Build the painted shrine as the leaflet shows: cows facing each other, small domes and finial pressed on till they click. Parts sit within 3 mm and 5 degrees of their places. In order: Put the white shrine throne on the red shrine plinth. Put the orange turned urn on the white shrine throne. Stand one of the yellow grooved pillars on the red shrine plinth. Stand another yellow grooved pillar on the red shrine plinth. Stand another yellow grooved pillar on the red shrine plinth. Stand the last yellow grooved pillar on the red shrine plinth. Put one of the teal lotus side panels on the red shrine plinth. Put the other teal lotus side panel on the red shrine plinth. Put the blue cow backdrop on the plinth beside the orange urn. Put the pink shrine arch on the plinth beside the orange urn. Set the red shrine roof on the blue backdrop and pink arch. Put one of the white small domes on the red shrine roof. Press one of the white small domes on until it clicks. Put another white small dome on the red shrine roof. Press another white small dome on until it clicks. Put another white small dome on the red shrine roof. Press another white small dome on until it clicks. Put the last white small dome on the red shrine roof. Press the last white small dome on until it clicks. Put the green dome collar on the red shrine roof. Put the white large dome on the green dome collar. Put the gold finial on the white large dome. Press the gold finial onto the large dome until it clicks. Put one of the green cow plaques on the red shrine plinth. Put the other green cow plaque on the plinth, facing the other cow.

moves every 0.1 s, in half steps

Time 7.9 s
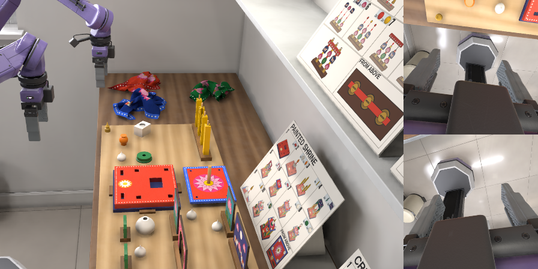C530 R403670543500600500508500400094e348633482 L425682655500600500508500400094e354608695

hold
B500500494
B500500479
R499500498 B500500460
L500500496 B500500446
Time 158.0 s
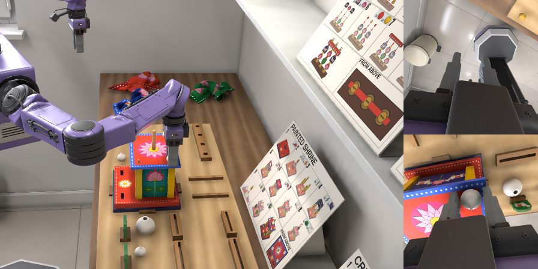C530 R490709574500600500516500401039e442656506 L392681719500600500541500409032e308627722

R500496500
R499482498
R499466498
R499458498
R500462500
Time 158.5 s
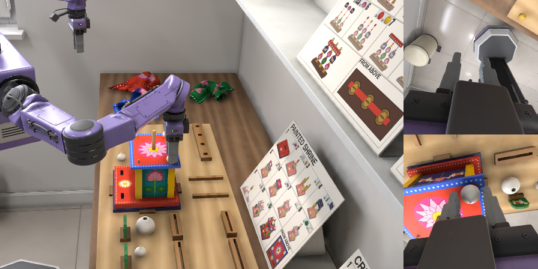C530 R490705574500600500516500401039e441655506 L392681719500600500541500409032e308627722

R500474500
hold
R500494500
hold
hold
hold
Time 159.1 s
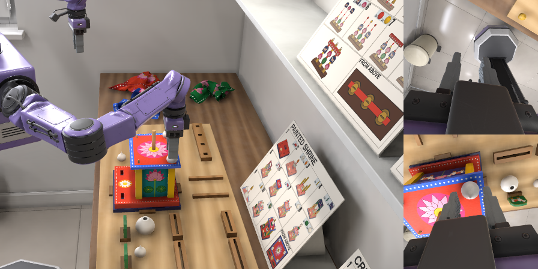C530 R490702574500600500516500401039e441654506 L392681719500600500541500409032e308627722

R500500500500500500473
hold
hold
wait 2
R500506500
R500514500
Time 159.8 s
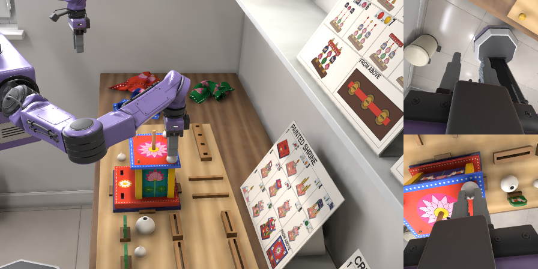C530 R490703574500600500516500401012e441654506 L392681719500600500541500409032e308627722

R500520500
R500524500
R499528498
R499532498500500500500
R501532497
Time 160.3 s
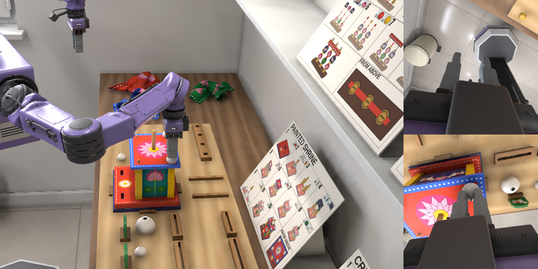C530 R490704574501600500516500401013e441655506 L391680719501600500541500409032e308627722

R501530497
hold
hold
R501516497500500504525
R501504497
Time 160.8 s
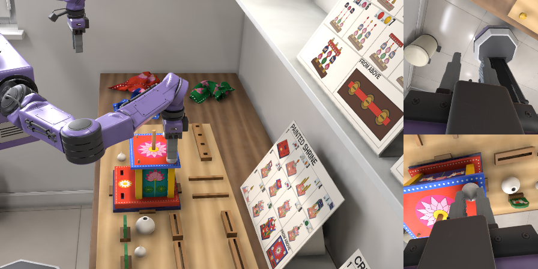C530 R490706574500600500516500401035e441655506 L391681719500600500541500409032e308627722

R503492497
R502472499
R496474500
hold
R500494500
